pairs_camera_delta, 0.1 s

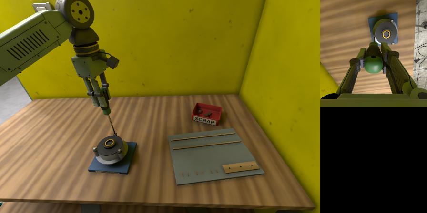R -190 -28 511, 5 81 59, -29 58 -76, 31. Base. Camera 511, -6 -81 -58

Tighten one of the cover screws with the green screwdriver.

position x=+1 y=+2 z=+2 rotation rx=+1.2 ry=+23.9 rz=+17.1 grip=-9 | base forward=+0 left=+0 turn_left=+0.0
